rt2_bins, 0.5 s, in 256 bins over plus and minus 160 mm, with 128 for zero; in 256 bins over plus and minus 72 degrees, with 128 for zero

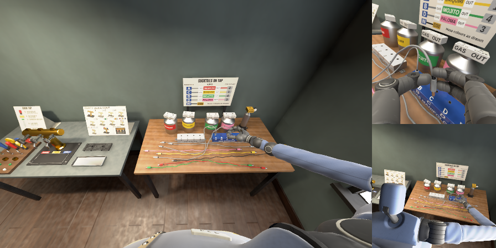R 851 -453 162, 83 43 -36, 51 -84 16, 4, tips 0 -16 158, 15 5 160, -15 15 161. Base. Camera 137 -17 971, 72 -5 -70, -8 -100 -1

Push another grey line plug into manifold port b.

0 160 159 107 154 111 114 255 128 128 128 128 128 128 128 128 128 128 128 128
